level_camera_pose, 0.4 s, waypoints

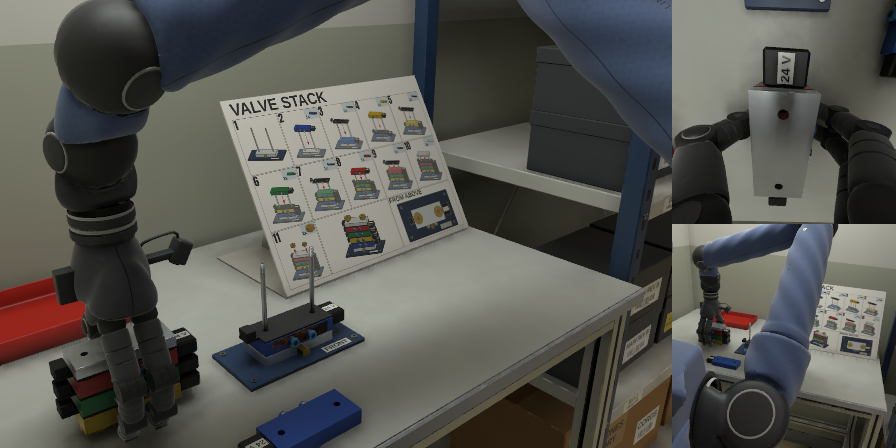R -217 397 544, 0 100 0, 61 0 -79, 63, tips 0 -43 176, 15 43 178, -15 43 178. Base. Camera 427, 0 36 93, 100 0 0
R446599386500600500561500421063t500500500i500500500m500500500 B500500500

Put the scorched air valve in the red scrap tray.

R446596386500600500561500421067t500498500i500501500m500501500
